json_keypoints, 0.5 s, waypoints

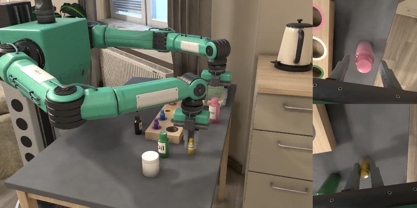R 707 -205 838, 0 0 -100, 100 1 0, 20. L 752 46 895, 0 0 -100, 100 0 0, 61. Base. Camera 863 -1016 1355, -29 87 -41, 95 31 -4
{"right": {"points": [707.4, -204.5, 957.6, 687.5, -204.9, 837.6, 727.4, -204.7, 837.6]}, "left": {"points": [752.6, 46.3, 1014.9, 792.8, 46.0, 894.8, 711.6, 45.7, 895.1]}, "base": [0.0, 0.0, 0.000]}

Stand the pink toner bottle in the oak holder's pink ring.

{"right": {"points": [707.2, -204.4, 957.5, 689.8, -204.9, 837.4, 724.9, -204.7, 837.5]}, "left": {"points": [751.9, 45.6, 979.3, 790.1, 45.3, 859.2, 712.9, 45.0, 859.4]}, "base": [-0.1, 0.1, 0.000]}
